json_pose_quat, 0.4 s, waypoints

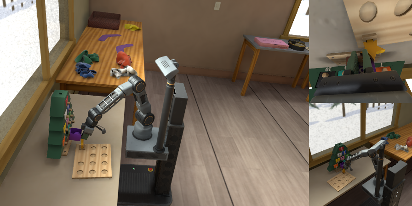R 464 229 88, 34 5 -94, -13 99 1, 15. Base. Camera 222 1678 1261, -11 -85 -51, -99 5 13
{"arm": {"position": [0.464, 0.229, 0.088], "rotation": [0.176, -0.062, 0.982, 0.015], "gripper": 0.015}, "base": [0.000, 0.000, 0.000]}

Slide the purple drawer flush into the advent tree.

{"arm": {"position": [0.477, 0.229, 0.087], "rotation": [0.176, -0.063, 0.982, 0.011], "gripper": 0.001}}
